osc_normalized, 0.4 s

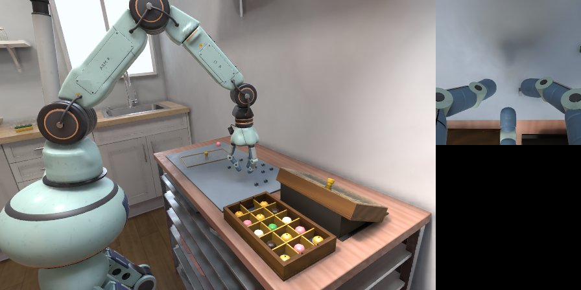R 464 -150 74, -1 0 -100, 85 -52 -1, 30, tips 0 -23 147, 20 12 147, -20 11 147. Base. Camera 28 -789 425, 44 84 -32, 87 -48 -8

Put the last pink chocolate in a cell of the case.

[0.167, 0.566, 0.000, -0.006, 0.003, -0.256, 0.58, 0.000, 0.000, 0.000, 0.000, 0.000, 0.000, 0.000, 0.000, 0.000, 0.000, 0.000, 0.000]
